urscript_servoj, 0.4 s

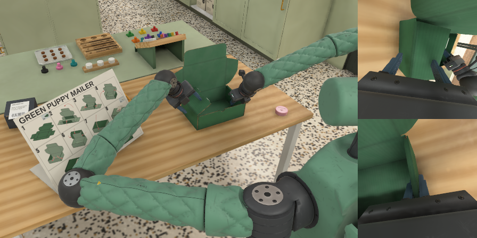R joints 116 39 -119 125 -115 66 -88, 724 -107 28, 54 0 -84, 0 -100 0, 9. L joints 80 54 -70 116 102 -67 57, 711 127 96, 11 -62 -78, -9 -79 61, 75. Torso joints 450. Base. Camera -271 667 910, 70 -34 -62, -44 -90 0
servoj([2.0300, 0.6849, -2.0815, 2.1741, -2.0072, 1.1593, -1.5326]) # right
rq_move(233) # right
servoj([1.3896, 0.9444, -1.2171, 2.0268, 1.7860, -1.1622, 0.9895]) # left
rq_move(82) # left
set_torso([0.450])
set_base([0.000, 0.000, 0.0000])

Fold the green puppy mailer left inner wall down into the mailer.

servoj([2.0217, 0.6838, -2.0887, 2.1816, -2.0521, 1.1602, -1.5051]) # right
rq_move(238) # right
servoj([1.4371, 0.9063, -1.2607, 2.0506, 1.6603, -1.2161, 1.0732]) # left
rq_move(117) # left
set_base([0.000, 0.000, -0.0002])
